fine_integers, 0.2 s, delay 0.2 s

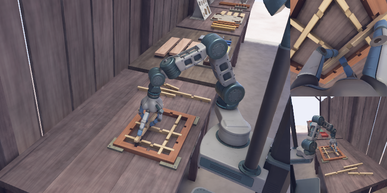R 450 124 61, 9 1 -100, 98 16 9, 8, tips 0 -14 156, 121 0 140, 0 12 156, -120 0 141. Base. Camera -117 1122 876, 44 -74 -50, -85 -53 4
44951,12365,6121,19897,23465,1080,786,0,-1449,15631,12135,0,14013,0,1236,15645,-12023,0,14141,0,0,0

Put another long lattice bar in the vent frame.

45026,12367,5211,19892,23483,1093,0,0,416,14520,11402,0,14583,0,-1432,13770,-11337,0,14661,5,0,4
